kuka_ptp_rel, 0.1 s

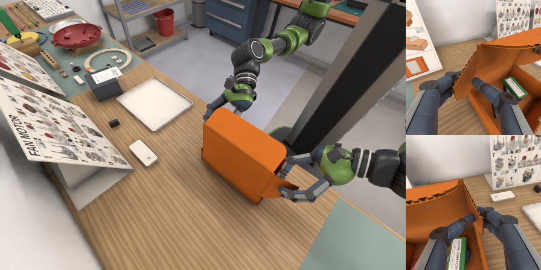R joints -6 1 99 49 -52 58, 656 -102 965, 85 3 -53, 3 -100 0, 0, tips 0 -3 143, 12 8 146, -12 14 145. L joints 8 3 96 66 -82 32, 623 131 965, 79 -38 -49, -43 -90 0, 12, tips 0 6 144, 12 -20 146, -12 -26 146. Torso joints 692. Base. Camera 882 162 1391, -35 -48 -80, -81 59 1

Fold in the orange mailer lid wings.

L: GRIP(0.0)
L: SET_thumb({thumb_x 0.0, thumb_y -5.2, thumb_z -4.1})
L: SET_index({index_x 0.0, index_y 4.8, index_z -2.6})
L: SET_middle({middle_x 0.0, middle_y 5.2, middle_z -2.5})
